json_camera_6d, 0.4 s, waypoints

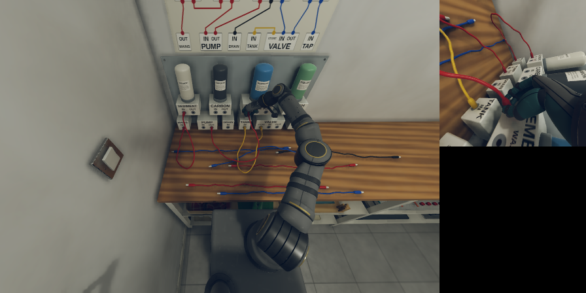R 162 -181 817, 0 22 98, -100 -1 1, 9, tips 13 29 104, 21 51 106, 6 50 105. Base. Head 0 52. Camera 1537, 0 -61 -79
{"arm": {"position": [0.162, -0.181, 0.817], "rotation": [-0.014, 0.977, -0.215, -1.000, -0.012, 0.007], "gripper": 0.009, "thumb": [0.013, 0.029, 0.104], "index": [0.021, 0.051, 0.106], "middle": [0.006, 0.050, 0.105]}, "base": [0.000, 0.000, 0.000], "head": [-0.001, 0.909]}

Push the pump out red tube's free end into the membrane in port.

{"arm": {"position": [0.162, -0.164, 0.809], "rotation": [-0.004, 0.989, -0.151, -1.000, -0.004, 0.001], "gripper": 0.015, "thumb": [0.013, 0.026, 0.105], "index": [0.022, 0.054, 0.106], "middle": [0.006, 0.054, 0.105]}, "base": [0.000, 0.000, 0.000], "head": [-0.001, 0.909]}
